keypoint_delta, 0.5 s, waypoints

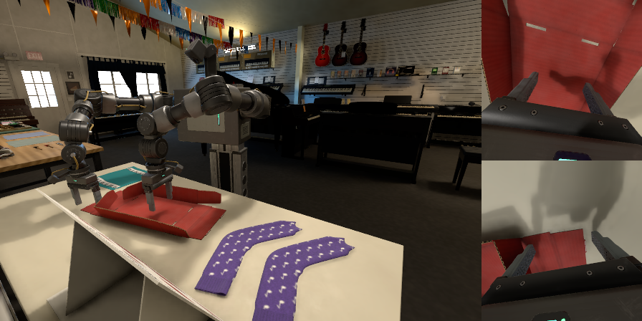R -610 420 795, 4 100 -1, -94 4 35, 110. L -305 396 754, 0 100 -1, -35 -1 -94, 87. Base. Camera 1254, -1 30 95, 100 2 0

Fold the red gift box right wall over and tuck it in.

R500501499504500499495501503 L471477449509501522493501478 B500500500
